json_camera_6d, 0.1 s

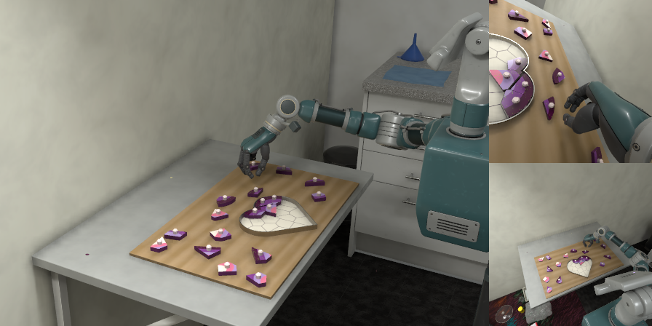R 31 29 1864, -2 92 40, -94 12 -31, 9, tips 15 37 123, 23 60 124, 6 60 124, -10 40 63, -21 39 58. Base. Camera 849, 2 -91 -41
{"arm": {"position": [0.031, 0.029, 1.864], "rotation": [0.327, 0.383, -0.864, -0.945, 0.118, -0.306], "gripper": 0.009, "thumb": [0.015, 0.037, 0.123], "index": [0.023, 0.060, 0.124], "middle": [0.006, 0.060, 0.124], "ring": [-0.010, 0.040, 0.063], "little": [-0.021, 0.039, 0.058]}, "base": [0.000, 0.000, 0.000]}

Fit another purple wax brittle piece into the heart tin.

{"arm": {"position": [0.031, 0.005, 1.920], "rotation": [0.253, 0.400, -0.881, -0.967, 0.087, -0.238], "gripper": 0.014, "thumb": [0.015, 0.032, 0.124], "index": [0.024, 0.062, 0.125], "middle": [0.006, 0.061, 0.125], "ring": [-0.010, 0.040, 0.065], "little": [-0.021, 0.039, 0.060]}, "base": [0.000, 0.000, 0.000]}
